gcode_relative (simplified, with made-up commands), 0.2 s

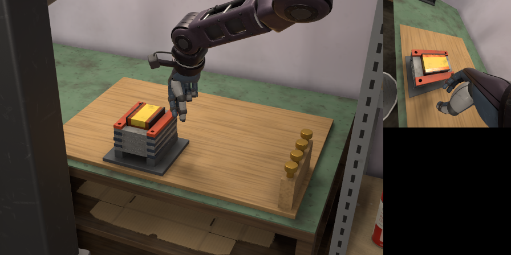R 362 -164 140, -24 -13 -96, 84 46 -28, 29, tips 13 19 104, 20 60 105, 5 60 105, -8 34 55, -18 33 50. Base. Camera -607 -414 700, 84 19 -51, 23 -97 1

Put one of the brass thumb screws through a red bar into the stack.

G91 G1 X-3.6 Y-0.2 Z-6.2 A2.1 B-5.5 C-14.6 S28.5
